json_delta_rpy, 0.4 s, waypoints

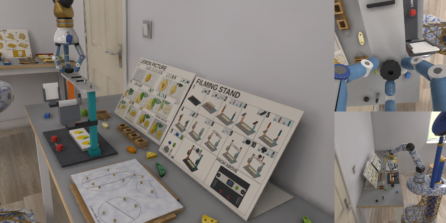R 420 -175 264, 1 -1 -100, -80 60 -1, 40, tips 0 -28 147, 24 14 147, -24 14 147. Base. Camera 167 -1270 476, 51 79 -33, 85 -53 4

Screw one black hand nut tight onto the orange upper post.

{"arm": {"position": {"x": 0.3, "y": 0.2, "z": 1.4}, "rotation": {"roll": 0.0, "pitch": 0.6, "yaw": 35.9}, "index": {"index_x": -0.1, "index_y": -0.2, "index_z": 0.0}, "middle": {"middle_x": 0.2, "middle_y": -0.2, "middle_z": 0.0}}, "base": {"forward": -0.1, "left": 0.0, "turn_left": 0.0}}
